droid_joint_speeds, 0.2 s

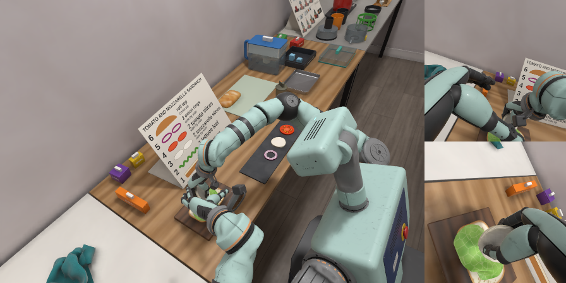R joints 142 25 -94 76 131 -82 76, 540 129 126, -26 -12 -96, 86 42 -29, 2, tips 13 33 104, 20 48 105, 5 48 104. L joints 26 101 50 136 116 -82 145, 449 208 309, 40 -77 -49, -87 -49 6, 81, tips 13 10 103, 18 -89 104, 3 -89 105. Torso joints 75. Base. Camera 149 509 887, 47 -55 -69, -81 -58 -9

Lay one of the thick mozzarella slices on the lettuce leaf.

[-0.06, -0.01, -0.02, 0.05, -0.09, 0.07, 0.02, 1.00, 0.000, 0.000, 0.000, 0.000, 0.000, 0.000, 0.000, 0.000, 0.000, 0.00, 0.01, -0.01, 0.00, 0.00, 0.01, 0.00, 0.00, 0.000, 0.000, 0.000, 0.000, 0.000, 0.000, 0.000, 0.000, 0.000, 0.000, 0.000, 0.000, 0.00]
